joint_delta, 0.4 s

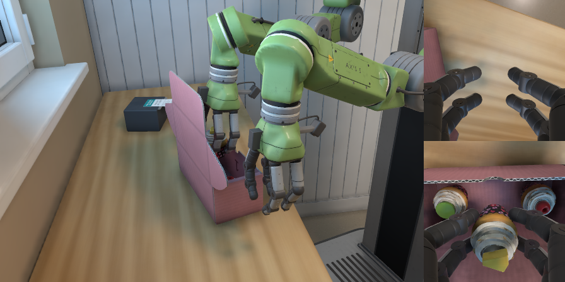R joints -25 0 78 32 40 -125 -23, 554 2 919, 17 0 -99, -1 100 0, 33, tips 18 -24 146, 18 24 146, -18 26 146, -18 -25 147. L joints 6 -6 75 47 57 -143 -39, 548 243 926, 11 0 -99, -2 100 0, 30, tips 18 23 147, 18 -23 147, -18 -23 147, -18 23 147. Torso joints 682. Base. Camera 816 722 1326, -29 -84 -46, -93 36 -6

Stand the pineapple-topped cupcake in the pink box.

R500489419525440604445485t500502500i500497499m500495499r500505499 L500500500500500500500501t500500500i500500500m500500500r500500500 B500500500
